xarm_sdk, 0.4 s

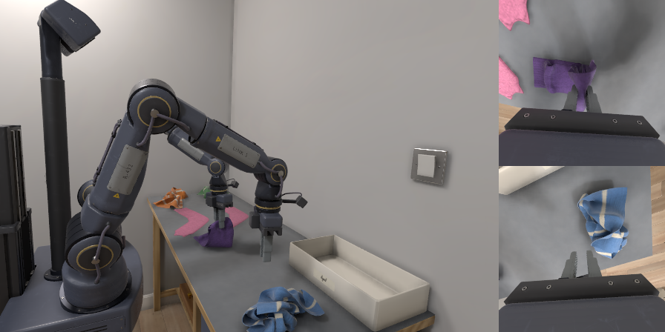R 456 -296 896, 0 0 -100, -26 -96 0, 18. L 469 80 849, 2 -7 -100, 29 -95 7, 15. Base. Camera 94 -906 1231, 44 89 -14, 90 -44 4
right.set_servo_cartesian([456.2, -295.5, 896.2, -179.8, 0.2, -15.2])
right.set_gripper_position(139)
left.set_servo_cartesian([469.3, 80.2, 848.9, 176.0, -0.2, 17.0])
left.set_gripper_position(116)
base.move(0.0, 0.0, 0.0)

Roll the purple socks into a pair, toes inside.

right.set_servo_cartesian([456.4, -295.4, 896.2, -179.8, 0.2, -15.2])
left.set_servo_cartesian([465.9, 91.4, 839.5, 160.5, 0.1, 17.0])
left.set_gripper_position(56)
